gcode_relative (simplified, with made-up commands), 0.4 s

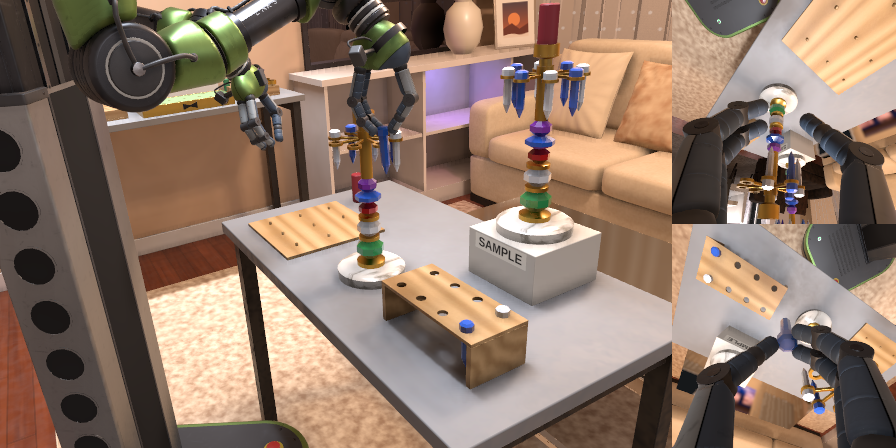R 437 -18 339, 2 -1 -100, -91 41 -2, 12, tips 0 -14 145, 12 16 147, -12 15 146. L 219 238 269, 31 -14 -94, 42 91 0, 31, tips 0 25 145, 12 -24 147, -12 -24 147. Base. Camera 379 -888 538, -3 92 -39, 100 1 -7

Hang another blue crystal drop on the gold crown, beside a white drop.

T1 G91 G1 X-41.0 Y70.2 Z34.6 A0.2 B-0.3 C5.1 S0.0
T2 G91 G1 X-0.1 Y0.4 Z-0.1 A0.0 B0.0 C0.0 S30.7
